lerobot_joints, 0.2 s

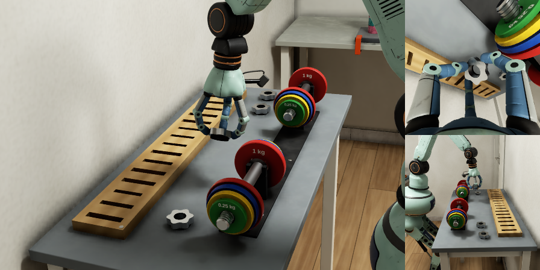R joints 19 13 115 15 40 -128, 410 -115 125, 10 8 -99, -15 99 7, 39, tips 0 -18 141, 31 7 144, -32 8 144. Torso joints 245. Base. Camera 1 927 635, 36 -83 -42, -93 -37 -6
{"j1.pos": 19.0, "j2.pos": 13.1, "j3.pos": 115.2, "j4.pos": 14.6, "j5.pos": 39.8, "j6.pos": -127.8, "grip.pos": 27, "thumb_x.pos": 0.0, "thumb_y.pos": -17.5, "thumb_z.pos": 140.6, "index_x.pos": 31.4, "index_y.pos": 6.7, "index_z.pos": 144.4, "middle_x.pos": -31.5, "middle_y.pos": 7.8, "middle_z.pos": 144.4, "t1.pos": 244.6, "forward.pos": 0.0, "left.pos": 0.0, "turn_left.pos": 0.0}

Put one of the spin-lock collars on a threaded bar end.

{"j1.pos": 27.8, "j2.pos": 16.0, "j3.pos": 111.3, "j4.pos": 25.9, "j5.pos": 51.5, "j6.pos": -141.1, "grip.pos": 18, "thumb_x.pos": 0.0, "thumb_y.pos": -19.2, "thumb_z.pos": 141.1, "index_x.pos": 9.0, "index_y.pos": 5.2, "index_z.pos": 137.9, "middle_x.pos": -10.0, "middle_y.pos": 5.8, "middle_z.pos": 137.9, "t1.pos": 244.7, "forward.pos": 0.1, "left.pos": -0.2, "turn_left.pos": 0.0}
